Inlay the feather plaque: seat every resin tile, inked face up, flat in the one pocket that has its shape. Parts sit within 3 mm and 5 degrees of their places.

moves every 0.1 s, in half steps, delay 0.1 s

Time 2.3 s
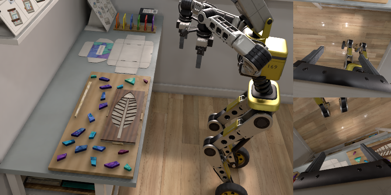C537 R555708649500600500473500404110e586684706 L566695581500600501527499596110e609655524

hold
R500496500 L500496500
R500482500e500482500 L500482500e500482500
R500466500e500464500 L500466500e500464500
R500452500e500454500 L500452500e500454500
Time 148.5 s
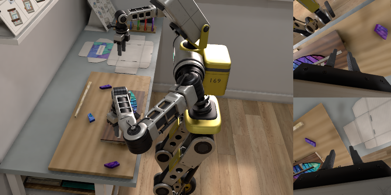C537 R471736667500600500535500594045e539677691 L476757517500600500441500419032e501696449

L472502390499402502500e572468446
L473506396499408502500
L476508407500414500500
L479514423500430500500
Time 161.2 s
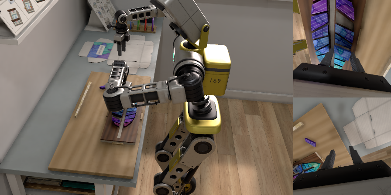C537 R470736667500600500535500594045e539677691 L473761582499600500403499526051e474699510

L500502500
hold
hold
hold
L500504500498502499500
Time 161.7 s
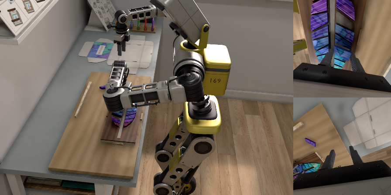C537 R470736667500600500535500594045e539677691 L473761582499600500403499525051e474699510

L500508500
L502512501
L502512501
L503512499
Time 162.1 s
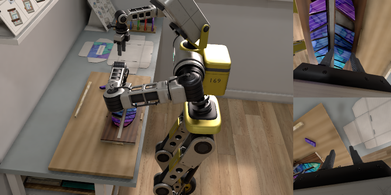C537 R471736667500600500535500594045e539677691 L473764582500600499404500526051e474700511

L501510498
L500508500
L500504500500502500505
L500502500
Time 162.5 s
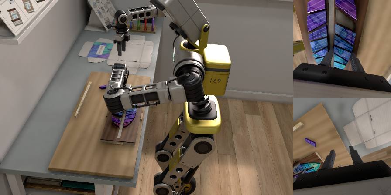C537 R470736667500600500535500594045e539677691 L473765582500600499404500527055e475701511

hold
hold
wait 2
R494506487500504500500 L500488500
R486514473500508500511 L499474497
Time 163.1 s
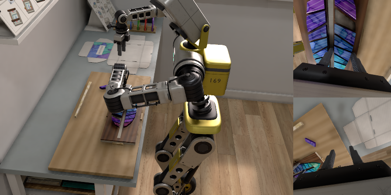C537 R470736667500600500536500593045e538677691 L473765582500600499404500527056e474701511

R478524456500512500500 L496466483
R473532441500518500500 L494466464
R466538427500524500500 L490464437
R460542421500526500500e427496473 L490466414
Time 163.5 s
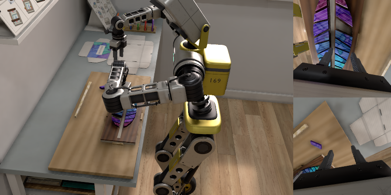C537 R464742655500600500547500588056e528677688 L472757575499600499404500527056e473697503

R459544418500526500500 L487468395
R461544419502526501500 L484470386
R463546423500524500500 L484474382
R465546431500522500500 L484476382
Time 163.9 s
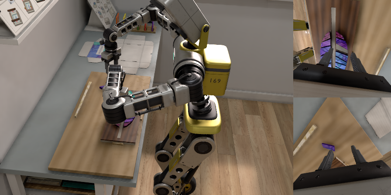C537 R456752637501600500563499578056e511678679 L469751551499600500404499527056e478692479

R472544443499518502500 L484478382
R478540456499514502500 L484476382
R486532473499510502500 L486476383
R492526483 L486478383
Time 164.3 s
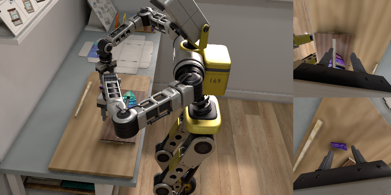C537 R451761627500600500571500570056e503683673 L466746526499600500404499527056e490687458

R497520493500502500500 L484478382
R498514499 L484476382501498498500
R500508500 L484476382
R500504500 L483476383
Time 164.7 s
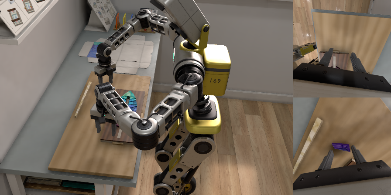C537 R451764627500600500572500569056e501684672 L463741500500600501404500526056e507684443

R500502500 L484478389
L487480400
L490486418
L491488438
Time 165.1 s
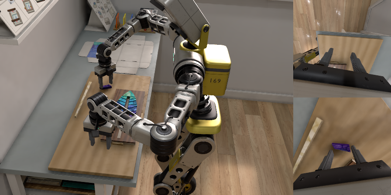C537 R451764626500600500572500569056e501684672 L460736479500600501404500526056e519682437

L495492459
L496496476
L499498490
L499500497
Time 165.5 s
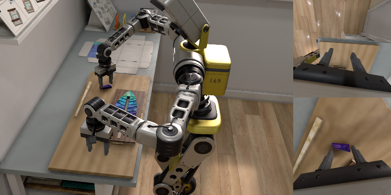C537 R451764626500600500572500569056e501684672 L459735473500600500404500526056e522681436

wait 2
R502508501
R502516501
R502518501
R500514500
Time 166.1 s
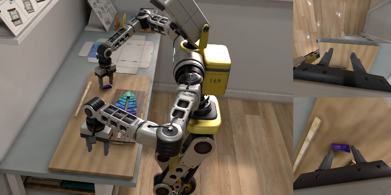C537 R451766627500600500572500569056e501686671 L459735473500600500404500526056e522681436

R500510500
R500506500500502500500e498494499
Le499492497
hold
